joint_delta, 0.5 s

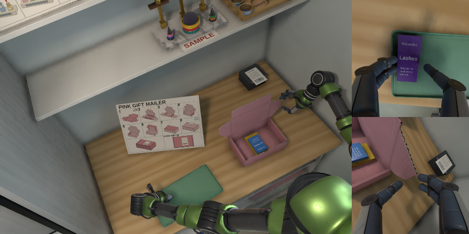R joints 11 16 86 33 -108 9, 638 -209 169, 60 31 -74, 77 -45 44, 32, tips 0 -25 145, 12 24 147, -12 24 146. L joints 46 34 40 34 -97 40, 510 551 33, 15 1 -99, 4 -100 0, 55, tips 0 37 145, 12 -35 147, -12 -35 147. Torso joints 717. Base. Camera 14 487 1411, 55 -13 -83, -42 -90 -14

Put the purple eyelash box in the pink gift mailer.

R500500500500500500501t500500500i500500499m500499500 L491471549505488519501t500500500i500500500m500500500 B500500500
